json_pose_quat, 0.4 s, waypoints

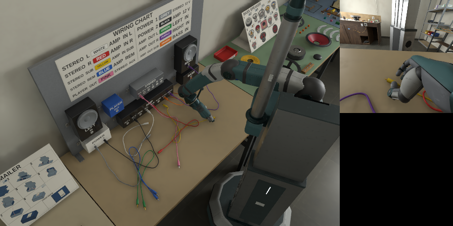R 162 395 20, 40 -42 -82, -73 -68 -1, 10, tips 18 29 106, 18 65 108, 6 44 74. Base. Camera -909 235 1326, 59 24 -77, 37 -93 0
{"arm": {"position": [0.162, 0.395, 0.020], "rotation": [0.118, 0.874, -0.381, 0.278], "gripper": 0.010, "thumb": [0.018, 0.029, 0.106], "index": [0.018, 0.065, 0.108], "middle": [0.006, 0.044, 0.074]}, "base": [0.000, 0.000, 0.000]}

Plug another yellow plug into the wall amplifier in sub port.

{"arm": {"position": [0.169, 0.387, -0.003], "rotation": [0.120, 0.872, -0.387, 0.275], "thumb": [0.018, 0.028, 0.107], "index": [0.018, 0.066, 0.108], "middle": [0.006, 0.043, 0.074]}}
